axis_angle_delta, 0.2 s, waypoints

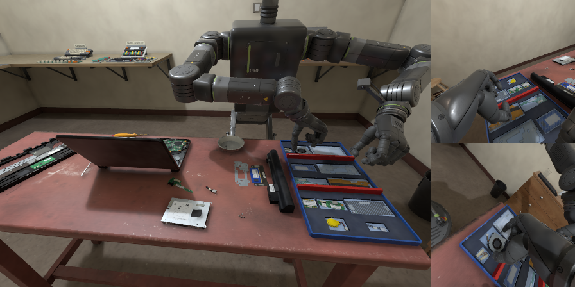R 401 128 34, -1 2 -100, -29 96 2, 35, tips 15 12 125, 15 81 125, 6 43 74, -10 40 66, -22 39 60. L 553 204 88, 18 -51 -84, -96 10 -26, 19, tips 16 -23 106, 17 -71 107, 6 -43 74, -10 -40 66, -21 -39 59. Base. Camera 976 -108 399, -84 -10 -54, -10 99 -2

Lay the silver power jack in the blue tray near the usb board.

right position: -0.4 -3.3 2.0; rotation: -0.02 -0.29 -0.96 1.3; gripper: 3.5; thumb: 0.0 0.0 0.0; index: 0.0 0.0 0.0; middle: 0.0 0.1 0.0; ring: 0.0 0.0 0.0; little: 0.0 0.0 0.0
left position: 0.7 -4.6 0.8; rotation: 0.66 0.42 -0.62 3.6; gripper: 1.5; thumb: 0.1 -0.3 0.0; index: 0.1 0.5 0.0; middle: 0.0 0.0 -0.1; ring: 0.0 0.0 0.0; little: -0.1 0.0 0.0
base: 0.0 0.0 0.0
